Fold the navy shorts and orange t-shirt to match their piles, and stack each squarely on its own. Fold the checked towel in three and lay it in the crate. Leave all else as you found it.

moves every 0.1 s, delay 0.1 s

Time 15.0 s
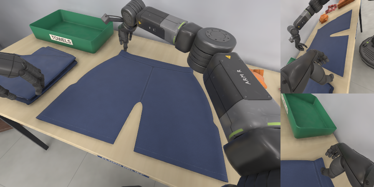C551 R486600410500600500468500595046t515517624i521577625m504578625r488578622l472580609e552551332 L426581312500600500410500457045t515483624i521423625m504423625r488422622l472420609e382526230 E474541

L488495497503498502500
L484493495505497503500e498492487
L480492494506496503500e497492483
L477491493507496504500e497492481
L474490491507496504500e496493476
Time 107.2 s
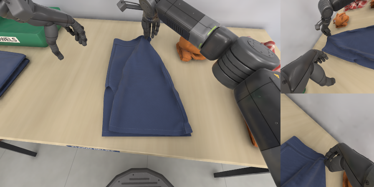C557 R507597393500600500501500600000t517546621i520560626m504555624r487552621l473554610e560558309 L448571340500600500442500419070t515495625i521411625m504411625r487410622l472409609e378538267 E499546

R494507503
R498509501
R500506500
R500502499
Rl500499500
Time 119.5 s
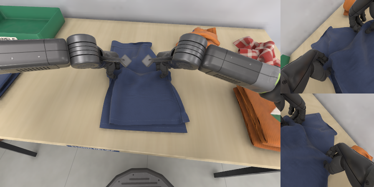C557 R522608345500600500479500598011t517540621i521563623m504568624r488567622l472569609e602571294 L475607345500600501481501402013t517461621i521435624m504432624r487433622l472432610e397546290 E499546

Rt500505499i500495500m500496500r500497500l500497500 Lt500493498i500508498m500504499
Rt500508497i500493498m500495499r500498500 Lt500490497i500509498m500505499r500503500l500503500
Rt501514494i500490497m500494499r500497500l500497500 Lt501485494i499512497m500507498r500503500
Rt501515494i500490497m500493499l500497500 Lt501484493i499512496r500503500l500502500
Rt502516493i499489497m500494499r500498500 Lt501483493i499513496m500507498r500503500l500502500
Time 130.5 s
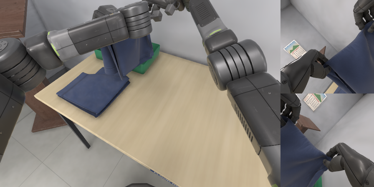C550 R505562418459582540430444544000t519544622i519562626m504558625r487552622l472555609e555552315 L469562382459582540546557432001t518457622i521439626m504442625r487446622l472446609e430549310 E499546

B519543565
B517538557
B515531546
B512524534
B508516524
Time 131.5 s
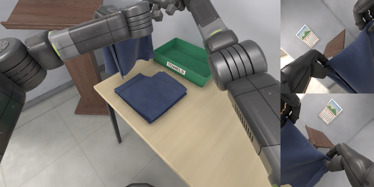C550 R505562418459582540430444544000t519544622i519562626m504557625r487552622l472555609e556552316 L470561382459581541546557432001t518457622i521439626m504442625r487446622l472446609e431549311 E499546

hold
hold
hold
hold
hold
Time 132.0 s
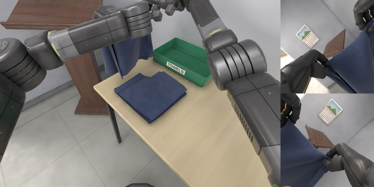C550 R505562418459582540430444544000t519544622i519562626m504557625r487552622l472555609e555552315 L469562382459582541546557432001t518457622i521439626m504442625r487446622l472446609e431549311 E499546

hold
R500499497500500500500 L500499499500500500500
E503499
E518492
E535484
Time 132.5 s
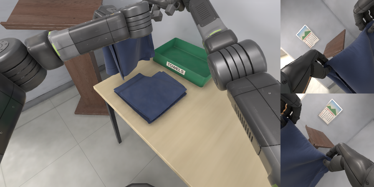C550 R505562418459582540430444544000t519544622i519562626m504557625r487552622l472555609e555552315 L470562382459581541546557432001t517457622i521440626m504442625r487446622l472446609e431549311 E499546

E542480
E532485
hold
hold
hold
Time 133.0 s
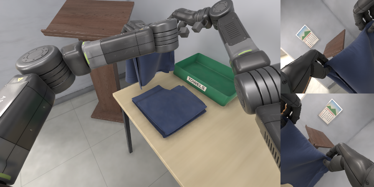C546 R535564414466582546438444555000t519544622i519562626m504557625r487552622l472555609e568553305 L494563384466582547535557425001t517457622i520440626m504442625r487446622l472446609e444551320 E508541

hold
hold
hold
hold
hold
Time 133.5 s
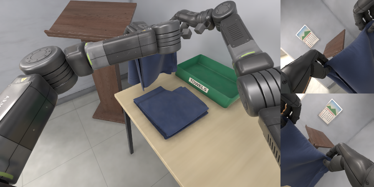C545 R536564414467582546438444555000t519544622i519562626m504557625r487552622l472555609e569553305 L495563384466582547534557425001t517457622i520440626m504442625r487446622l472446609e445551321 E509541

hold
hold
hold
hold
hold
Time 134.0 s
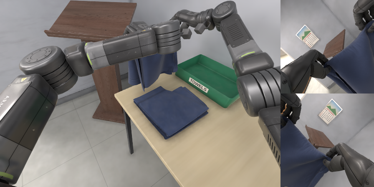C545 R536564414467582546439444555000t519544622i519562626m504557625r487552622l472555609e569553305 L495563384466582547534557425001t517457622i520440626m504442625r487446622l472446609e445551321 E509541

hold
hold
hold
R500504498 L499504499
R500511498 L500512500
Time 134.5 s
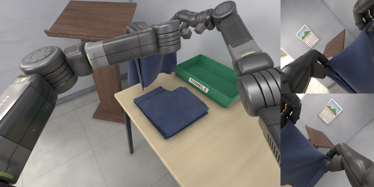C545 R536564414467582546439444555000t519544622i519562626m504557625r487552622l472555609e569553305 L495563384466582547534557425001t517457622i520440626m504442625r487446622l472446609e445551321 E509541

R501520498 L500521501500501500500
R502525498501501500500 L501526501
R503528497 L503528498499501500500
R505527493 L505527494
R508522486 L508522487e504512499
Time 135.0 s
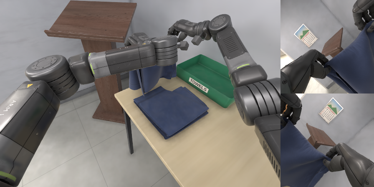C545 R537575414467582547439444556000t519544622i519562626m504557625r487552622l472555609e571563304 L496575385467582547533556424001t517457622i520440626m504442625r487446622l472446609e445558321 E509541

R512518480 L511519481e507510499
R514516477 L514517478e510509499
R514516477 L514516478
R513518478499500500500 L513516478e511505499
R513518479 L512518479499500500500e511491501
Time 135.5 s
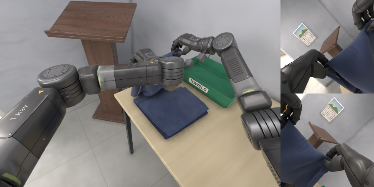C545 R543586406467582547439443555000t519544622i519562626m504557625r487552622l472555609e582581297 L502586377467582547533556424001t517457622i520440626m504442625r487446622l472446609e448564321 E509541

R512518479499500500500 L512518480e512479501
R512518479 L511518480e514479500
R513517480499500500500 L511517480499500499500e515484499
R513518480499500499500 L511518479e516489498
R512517480499500499500 L512517480499500499500e517492497
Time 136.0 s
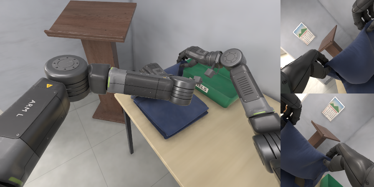C545 R550596395468583546439445557000t519544622i519562626m504557625r487552622l472555609e591592288 L509596366467583546533556424001t517457622i520440626m504442625r487446622l472446609e455556321 E509541

R512517479 L511517480499500499500e518495497
R512519479499500500500 L511518479498500499500e517498497
R513519480499500499500 L512518479e519499496
R513517480499501499500 L512517480e520500495
R512517480 L511518480499501499500e519502495
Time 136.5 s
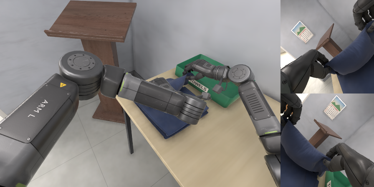C545 R557606385469584545438446557000t519544622i519562626m504557625r487552622l472555609e598601278 L516606356469584545533554422001t517457622i520440626m504442625r487446622l472446609e464554319 E509541

R512518479499500499500e513507480 L511519479e518504494
R512517480498500499500 L511518479498500499500e518505494
R512517480 L511517479e519506493
R512518480 L511517479e518508493
R513517479499500499500 L511517479499500499500e519508492
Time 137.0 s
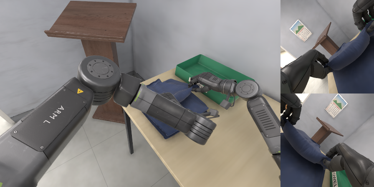C545 R563617374470585543438448559000t519544622i519561626m504557625r487552622l472555609e605606267 L522616346470585543533552421001t517457622i520440626m504442625r487446622l472446609e474556316 E509541

R512518480 L511518479e517510492
R511515482499500499500 L510516482499500499500e515509492
R509514484499500499500 L508514484e512509493
R507510488 L506510487499500499500e510507494
R505507492499500499500 L504507491499500500500
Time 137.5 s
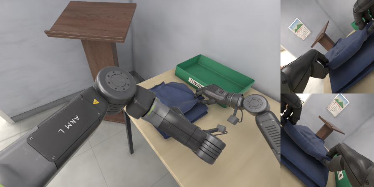C545 R570626365471586542438450560000t519544622i519561626m504557625r487552622l472555609e609609257 L528626337471586542534550420001t517457622i520440626m504442625r487446622l472446609e483561312 E509541

R502503496 L502504494
R500501498
hold
hold
R501499497 L500500497
R502501495 L501501495
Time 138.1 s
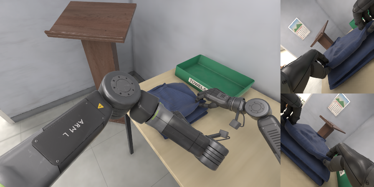C545 R571628363472587541437451560000t519544622i519561626m504557625r487552622l472555609e610610254 L530628335471586542534550420001t517457622i520440626m504442625r487446622l472446609e485563311 E509541

R503502494 L502502494e506500497
R503501495 L502502494e505499497
R502500496 L501501495
hold
hold
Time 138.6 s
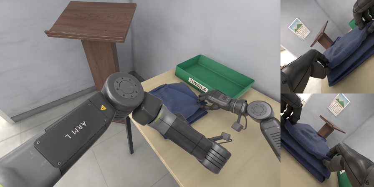C545 R573629361472586542437451560000t519544622i519561626m504558625r487552622l472555609e611610253 L531629333471586542534550420002t518457623i520439626m504442625r487446622l472446609e487563310 E509541

hold
R500499499t499521490i501481493m500493497 L500500498t501478489i500518493m501508497l500499500
R501499498t498509496i501488496m500497498r500504500l500503500 L501499496t499490496i500511497m501504499r501498499l500496500
R502498497t496494501i501497499m500502500r500507500l501506500 L501499495t498504501i500503499m500499500r501494499l500495500
R501498496t495491502i501499499r500507500 L501499496t497508501i500501499m500498500r500494499l500494500e502497499
R501498496t495485501i501504499m500507500r500508499l500509500 L501499496t496513501i500496499m500494500r500491500l500494500e502496499
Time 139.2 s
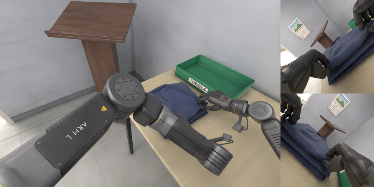C545 R574629360472587541437451560005t517539623i521560625m504559625r487558622l473559609e611610252 L532629332471586542534550420007t517462624i521439626m504441625r488442621l472441609e488563310 E509541

R500498496t496489501i501502500m500503500r500504500l500504500 L501498496t497508501i500499499m500498500r500497500e504496498
R500497497t499490500i500507500m500506500r500507500l500507500 L500497497t498511500i500494499m500493500r500494500l500493500
R500498497t500498500i500503500m500502500r500504500l500504500 L500498497t500503500i500497500m500498500r500497500l500495500
R500498497t501494500i500508500m500507500r500508500l500509500 L500498497t501506500i500492500m500493500r500492500l500491500
R500498496t501499500i500502500m500503500r500503500l500503500 L501498497t501501500i500497501m500497500r500496500l500496500
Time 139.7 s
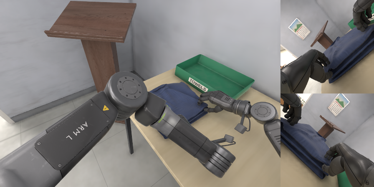C545 R574629359472587541437451560024t514527624i521566625m504565625r487566622l473567609e612610251 L532629330471586541534550420025t514474624i521434625m504434625r487435621l472433610e489561309 E509541

R501498496t501493500i500507500m500507500r500507500l500507500 L501498497t500506500i500493500m500493500r500492500l500492500e505496497
R501498497t500494500i500505500m500506500r500506500l500506500 L501498497t500505500i500495500m500494500r500494500l500494500
L500498498t500505500
R499498499
hold
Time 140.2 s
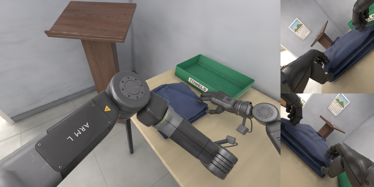C545 R575628358472587541437451560040t515519624i521574625m504574625r487575622l473577609e613609249 L533628329471586541534550420039t515480624i521426625m504426625r487425621l472424610e490561309 E509541

hold
hold
hold
L499499499
R498498499 L498499499
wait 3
R500493498498501500500t500499500i500502500m500501500r500501500l500501500 L500490496499502497500t500502500i500498500m500498500r500498500l500498500
R502485497496501501500t500497500i500503500m500503500r500503500l500503500 L500480494498503495500t500503500i500497500l500497500
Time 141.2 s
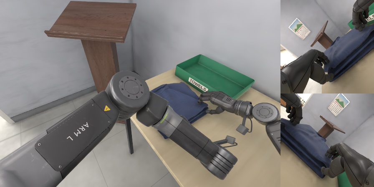C545 R575628357472587541437451560040t515519624i521574625m504574625r487575622l473577609e613609249 L533628329471586541534550420040t515480624i521426625m504426625r487425621l472423610e490560309 E509541

R505475495494502501500t500496500i500504500m500504500r500504500l500504500 L499469492497505493500t500505500i500495500m500495500r500495500l500495500
R508470492492503500500t500497500m500502500r500503500l500502500 L497464491496508492500t500502500i500498500m500498500r500498500l500498500
R511468489492504499500t500496500i500504500m500504500r500504500l500504500 L494464492494512494500t500504500i500496500m500496500r500495500l500496500e471480514
R513470486492506498500t500498500m500502500r500502500l500502500 L490468495493514497500t500502500i500498500m500498500r500498500l500498500e464488516
R514472484492509497500t500496500i500504500m500504500r500504500l500504500 L486473497492515499500t500504500i500496500m500496500r500496500l500496500e461494515
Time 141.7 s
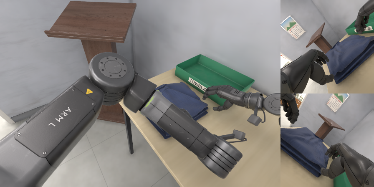C545 R578617354473591533440458568048t515515624i521578625m504578625r487579622l472581610e618602250 L533614325486591538528540413048t515485624i521422625m504422625r487421621l472419610e480551314 E509541

R516474482493510496500t500498500i500502500m500502500r500502500l500502500 L483475497492516500500t500502500i500498500m500498500r500499500l501499500e459494513
R518474480493510495500t500496500i500504500m500504500r500504500l500504500 L481476497493516499500t500504500i500496500m500496500r500496500l501497500e459482509
R518477478493510495500t501498500i499502500m500502500r500502500l500501500 L479479496493515499500t500502500i500498500m500498500r500498500e459472505
R519478476493510496500t501496500i499504500m500504500r500504500l500503500 L477481496493516500500t500504500i500497500m500496500r500496500l500497500e457474502
R519480475493510496500t500498500i500501500m500502500r500502500l500501500 L477483496492516500500m500498500r500498500e452482501
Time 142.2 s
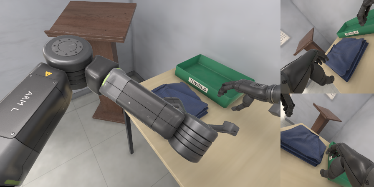C545 R588604344485596524451472583057t515511624i521583625m504583625r487584622l472586610e628591244 L525601324497596528503528404057t515489624i521417625m504417625r487416621l473414610e458543320 E509541

R520483475492510496500t500496500i500503500m500504500r500504500l500503499 L476485496492516500500t501504500i500497500m500497500r500497500l500497499e450489499
R519483476493510497500t500498500m500502500r500502500 L475486497493515500500e450492496
R519485475494510498500t500497500i500503500m500502500r500502500 L474487497494516501500i500498500m500498500r500498500e448493492
R519485474495510498500m500501500r500501500l500502500 L473488497494516502500t500502500i500498500m500498500r500498500l500500501
R520488472494510499500m500501500r500501500 L471489498495516502500
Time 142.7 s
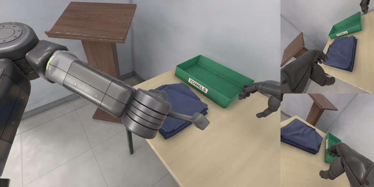C545 R600596332494599514466485593065t515507624i521587625m504587625r487587622l472589609e635579234 L513594322503599515474515405065t515493624i521414625m504413625r487413621l473411609e432537318 E509541

R520487472495510499500t500498500i500501500m500502500r500502500 L471488499495516502500i500498500r500498500l500499500
R518489474495509499500i500501500l501500500 L471491499496515502500t500501500m500499500
R516491476496508499500t500499500e501427467 L472493500496513502500
R515492478496507499500i500501500l500501500e495420468 L472494501496512502500t500501500m500499500l500498499
R517492477496508499500 L472494501496512502500
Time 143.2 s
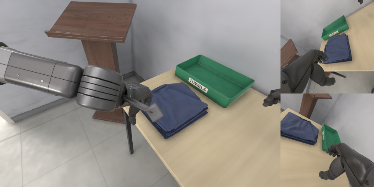C545 R610590318498600506482494598069t515505624i521588625m504589625r487589622l473591609e639555218 L499589321502600506448506415068t515495624i521411625m504412625r487411621l472410609e406537309 E509541

R515495478496508499500 L474496501496512502500
R512495483497506499500 L479497501497509501500
R508497489498504500500 L486498501498506500500
R504499495
L498500501
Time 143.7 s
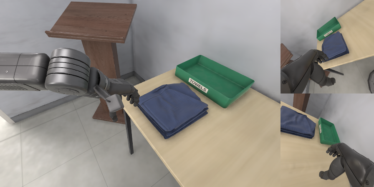C545 R618588308500600500494500600069t515505624i521589625m504589625r487589622l472590609e634533208 L488588321501600500434501425069t515495624i521411625m504411625r487411621l473412610e391540299 E509541

hold
hold
hold
hold
R498499501 L499500501
L499501501500500501500
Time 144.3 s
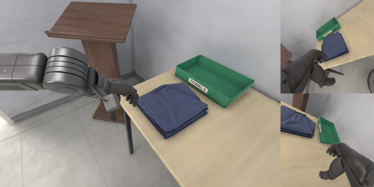C545 R618588308500600500494500600069t515505624i521589625m504589625r487589622l472590609e634532207 L487588321501600500434500425069t515495624i521411625m504411625r487411621l473412610e391540298 E509541

hold
hold
hold
B500499499
B499495492
L499499500 B498487481
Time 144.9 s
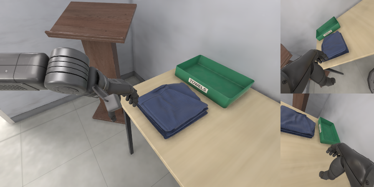C545 R618588308500600500494500600069t515505624i521589625m504589625r487589622l472590609e635533207 L487588321500600500434500425069t515495624i521411625m504411625r487411621l473412610e392540299 E509541

R501500500 B496479470
B494472460
B492465450
B491459441
B490454433
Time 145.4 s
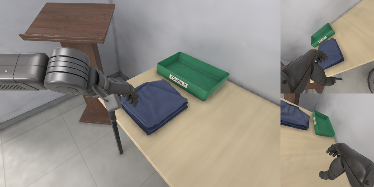C545 R618588308500600500494500600069t515505624i521589625m504589625r487589622l472590609e635533207 L487588321500600500434500425069t515495624i521411625m504411625r487411621l473412610e392540298 E509541

B488450427
B487447423
B487446420
B487445418
B487446420
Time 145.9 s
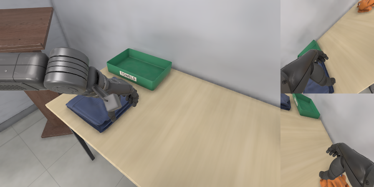C545 R618588308500600500494500600069t515505624i521589625m504589625r487589622l472590609e634533207 L487588321500600500434500425069t515495624i521411625m504411625r487411621l473412610e391540298 E509541

B487446422
B487448425
B488451429
B490456435
B492462443
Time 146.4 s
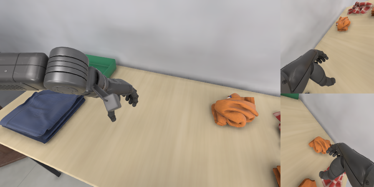C545 R618588308499600500494500600069t515505624i521589625m504589625r487589622l472590609e634533207 L487588321499600500434499425069t515495624i521411625m504411625r487411621l473412610e390540298 E509541

B493467451
B494474462
B496482473
B498489484
hold
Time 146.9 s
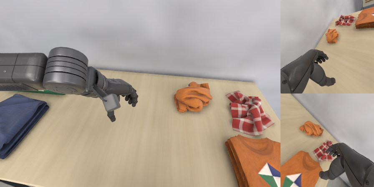C545 R617588309499600500494500600069t515505624i521589625m504589625r487589622l472590609e633533208 L486588321499600500434500425069t515495624i521411625m504411625r487411621l473412610e389540298 E509541

hold
hold
hold
hold
hold
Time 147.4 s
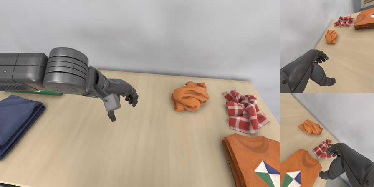C545 R618588308500600500494500600069t515505624i521589625m504589625r487589622l472590609e635533208 L487588321500600500434500425069t515495624i521411625m504411625r487411621l473412610e391540298 E509541

hold
hold
hold
E495502
E476507
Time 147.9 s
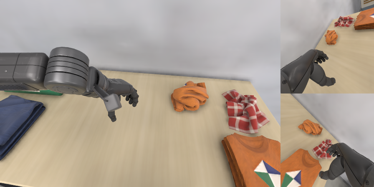C545 R618588308500600500494500600069t515505624i521589625m504589625r487589622l472590609e634533208 L487588321500600500434500425069t515495624i521411625m504411625r487411621l473412610e391540298 E509541

E446515
E419523
E408526
E421523
E449515
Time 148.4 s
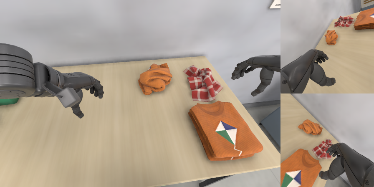C550 R587586342500600500463500593069t515505624i521589625m504589625r487589622l472590609e634531252 L459586313500600500461500408069t515495624i521411625m504411625r487411621l473412610e375538261 E490547

hold
hold
hold
hold
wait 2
R493499507500498500500
